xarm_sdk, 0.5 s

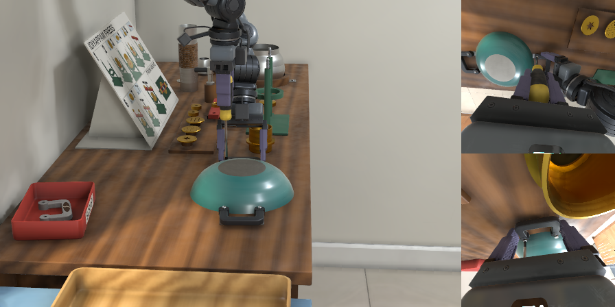R 72 -101 23, 26 43 -87, -86 52 0, 85. L 117 -97 172, 0 -1 -100, -63 -78 1, 30. Base. Camera 910 1319 643, -46 -81 -35, -87 50 -1
right.set_servo_cartesian([71.9, -101.2, 23.1, -180.0, 29.8, -121.1])
right.set_gripper_position(767)
left.set_servo_cartesian([117.3, -96.6, 171.7, 179.7, -0.2, -39.0])
left.set_gripper_position(270)
base.move(0.0, 0.0, 0.0)

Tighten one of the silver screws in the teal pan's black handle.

right.set_servo_cartesian([71.8, -101.1, 22.1, -180.1, 29.7, -121.2])
right.set_gripper_position(678)
left.set_servo_cartesian([115.9, -94.1, 169.1, 180.1, -0.3, -99.5])
left.set_gripper_position(2)
base.move(0.1, 0.2, 0.0)
